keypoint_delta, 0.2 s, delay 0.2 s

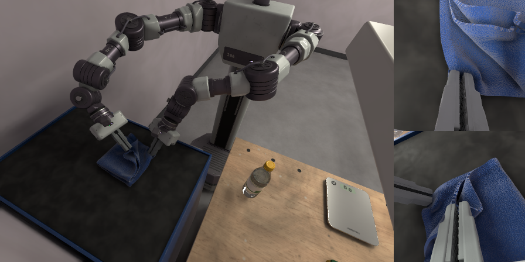R -196 558 366, 59 67 -45, -61 1 -80, 3. L -128 606 382, -45 78 -43, -74 -6 67, 4. Camera 613, 7 76 65, 100 -9 0

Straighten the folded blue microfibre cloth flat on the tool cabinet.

R500500500496500497502500504 L507500495480498520524501479
